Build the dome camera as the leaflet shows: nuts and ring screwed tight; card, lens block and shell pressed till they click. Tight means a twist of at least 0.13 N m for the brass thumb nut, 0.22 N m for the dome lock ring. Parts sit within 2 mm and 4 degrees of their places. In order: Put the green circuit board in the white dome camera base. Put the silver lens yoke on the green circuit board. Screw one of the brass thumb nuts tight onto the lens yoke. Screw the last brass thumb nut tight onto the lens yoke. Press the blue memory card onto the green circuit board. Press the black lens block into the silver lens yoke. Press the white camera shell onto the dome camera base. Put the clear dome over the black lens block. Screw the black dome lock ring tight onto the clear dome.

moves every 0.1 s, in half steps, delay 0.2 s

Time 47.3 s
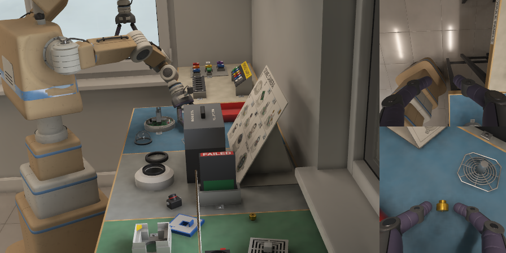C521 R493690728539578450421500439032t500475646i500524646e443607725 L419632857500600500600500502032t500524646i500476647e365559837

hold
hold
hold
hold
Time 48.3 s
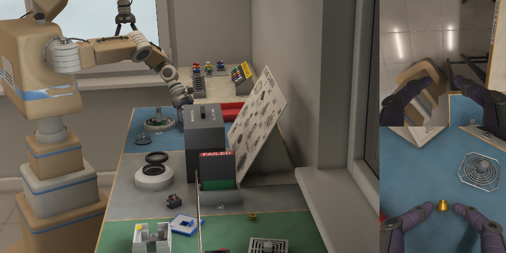C521 R493690728539578450421500439025t500480646i500521646e443607725 L419632857500600500600500502032t500524646i500476647e365559837

Rt500505500
Rt500505500i500496500
Rt500502500i500496500
Rt500503499i500495499
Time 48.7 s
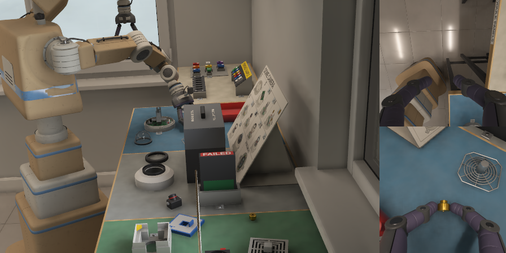C521 R493690728539578450421500439017t500485646i500518646e443607725 L419632857500600500600500502032t500524646i500476647e365559837

Rt500508496i500488495
Rt500513494i500481492
Rt500509496i500487494
Rt500504498i500493497
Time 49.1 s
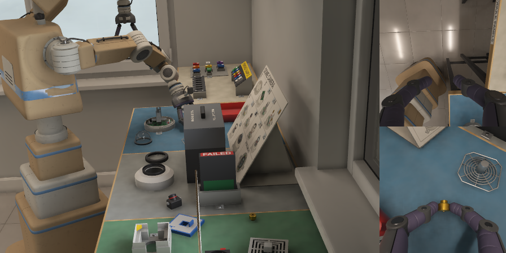C521 R493690728539578450421500439014t500486646i500517646e443607725 L419632857500600500600500502032t500524646i500476647e365559837

hold
Ri500493498
hold
hold
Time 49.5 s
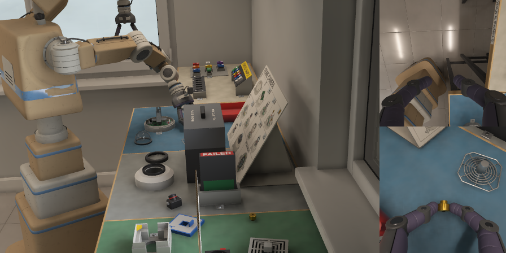C521 R493690728539578450421500439014t500486645i500517646e443607725 L419632857500600500600500502032t500524646i500476647e365559837

R497480495504504501500
R499466496509510505500
R502468494523526514500
R502480492536542520500
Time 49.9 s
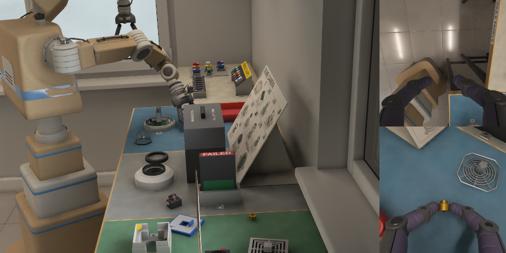C521 R493688728537579451420501440014t500486645i500517646e444606725 L419632857500600500600500502032t500524646i500476647e365559837

R503484490544550520500t500505498i500492497
R501486490546552519500e547472433
R499488489548552515500t500506498i500490497e551468411
R499488489549552511500t500508497i500488495
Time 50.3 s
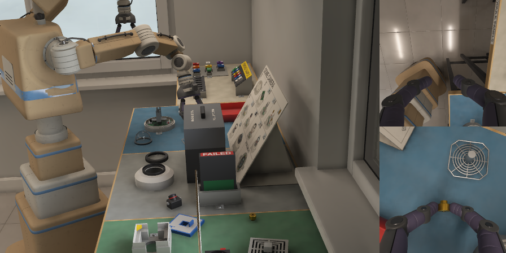C521 R494684728514593465406501466014t500486645i500517646e450600717 L419632857500600500600500502032t500524646i500476647e365559837

R499488489549552505500t500509497i500486495
R497490489551552499500t500510496i500484494e534492353
R495496490550552495500t500512495i500483493
R492502491549550492500
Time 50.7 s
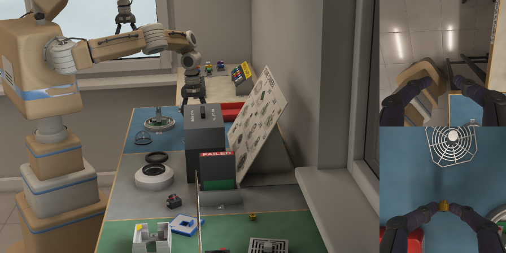C521 R494683728501600496400501503013t500486645i500516646e461594694 L419632857500600500600500502032t500524646i500476647e365559837

R494504494549550486500i500483493
R493508496548552482500
R491508495545552479500
R490508497542550474500
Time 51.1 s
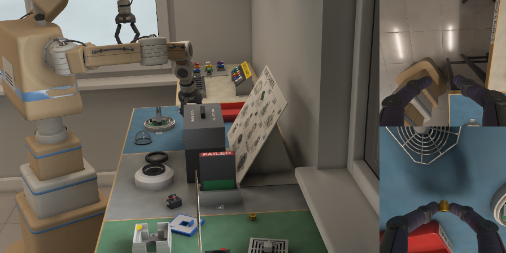C521 R493683727513595528408501540013t500486645i500516646e463597663 L419632857500600500600500502032t500524646i500476647e365560837

R490510497539550469500
R490512499536550467500t500511496i500484494
R490516499527538475500t500512495i500483493
R492516498515522486500
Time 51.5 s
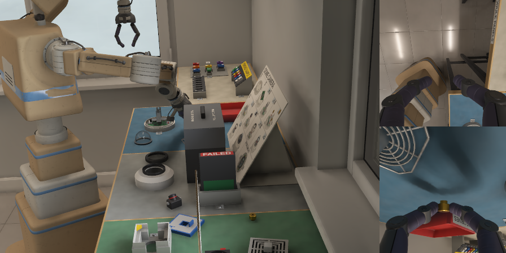C521 R493685727544578544429501570013t500486645i500516646e458607645 L419632857500600500600500502032t500524646i500476647e366560837

R494512498506510494500
R496504501501502496500t500510496i500485495
Rt500506498i500491497
Rt500505498i500493498
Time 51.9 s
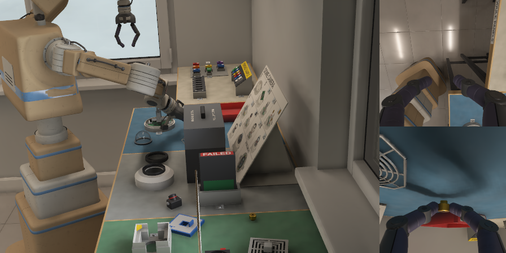C521 R493688726558569543441499580013t500487645i500516646e456614642 L419632857500600500600500502032t500524646i500476647e366560836

hold
hold
R497498501
R499498504
hold
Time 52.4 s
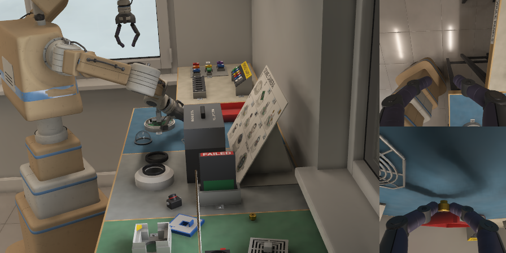C521 R493688727558569543440500580014t500486646i500517646e456615642 L419632857500600500600500502032t500524646i500476647e366560836

R497496501
hold
hold
hold
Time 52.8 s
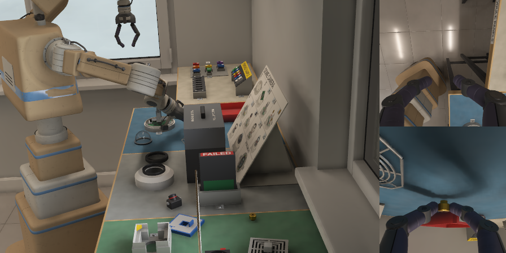C521 R493688727558569543440500580014t500486646i500517646e456615643 L419632857500600500600500502032t500524646i500476647e366560836

R497500501
R497504501
R498504499
R498502499
R498502499
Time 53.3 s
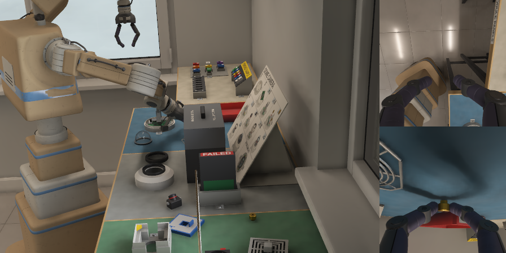C521 R493689727558569543440500580014t500486646i500517646e456615643 L419632857500600500600500502032t500524646i500476647e366560836

R497502501
R497500501
R498500499
hold
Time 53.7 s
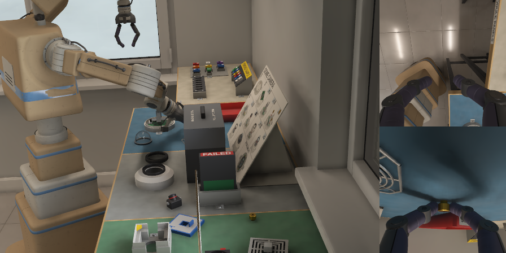C521 R493690727558569543440500580014t500486646i500517646e456616643 L419632857500600500600500502032t500524646i500476647e366560836

hold
Rt500504499i500493498
Rt500502499i500497499
Rt500499500i500501500
Rt500497500i500503500
Rt500495500i500505500
Rt500489500i500509500
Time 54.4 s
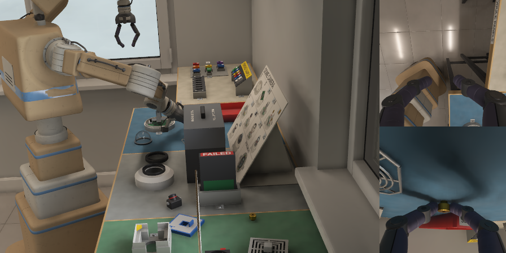C521 R493690727558569543440500580015t500485646i500517646e456616643 L419632857500600500600500502032t500524646i500476647e366560836

Rt500488500
Rt500488500
Ri500504500
Rt500497500i500501500
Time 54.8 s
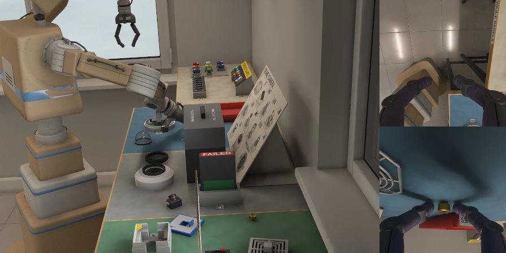C521 R493690727558569543440500580031t500476646i500524646e456616643 L419632857500600500600500502032t500524646i500476647e366560836

Rt500504499i500495499
Rt500510498i500487497
Rt500515496i500480494
R497496501t500512497
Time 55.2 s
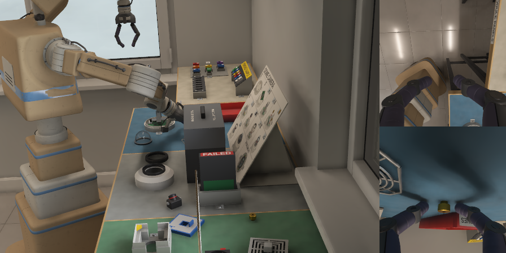C521 R493690727558569543440500580036t500472645i500525646e456616643 L419632857500600500600500502032t500524646i500476647e366560836

R497494503496502507500t500496502i500509503
R496490505489504515500t500491504i500515505
R500484506481508526500t500491504i500517505
R501484504477510533500t500496501i500507501
